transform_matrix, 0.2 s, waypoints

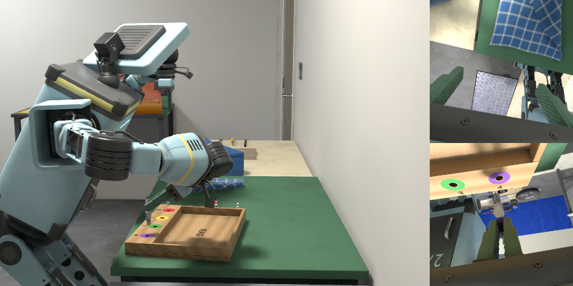R 291 -332 120, -81 4 -59, -2 -100 -4, 9. L 254 387 271, 0 0 -100, 0 -100 0, 110. Base. Camera 506 -1806 557, -3 98 -18, 100 3 0
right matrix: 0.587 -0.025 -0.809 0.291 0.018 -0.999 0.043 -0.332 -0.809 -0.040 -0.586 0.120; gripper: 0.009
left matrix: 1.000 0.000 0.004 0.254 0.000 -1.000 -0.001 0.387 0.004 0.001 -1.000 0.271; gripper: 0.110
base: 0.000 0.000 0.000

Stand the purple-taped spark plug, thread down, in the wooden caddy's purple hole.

right matrix: 0.561 -0.064 -0.825 0.290 -0.034 -0.998 0.054 -0.338 -0.827 -0.002 -0.562 0.109; gripper: 0.000
left matrix: 1.000 0.000 0.002 0.255 0.000 -1.000 -0.001 0.387 0.002 0.001 -1.000 0.270
